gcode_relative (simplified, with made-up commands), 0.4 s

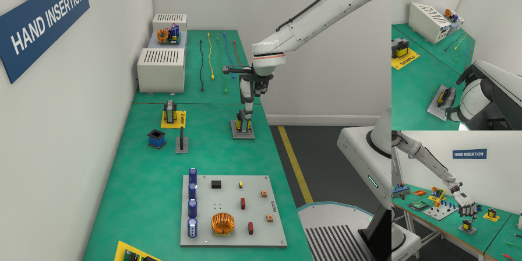R 481 -244 108, -1 -1 -100, -11 -99 1, 55, tips 21 14 177, 21 118 178, 9 62 102, -14 57 88, -31 56 81. Camera 766 660 690, -9 -80 -60, -99 11 1

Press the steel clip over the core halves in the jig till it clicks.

G91 G1 X-15.4 Y1.8 Z61.6 A0.0 B0.0 C0.0 S54.0
M100 (middle) 0.0 0.1 1.0
M100 (ring) 0.1 0.9 3.3
M100 (little) 0.5 -0.6 1.3
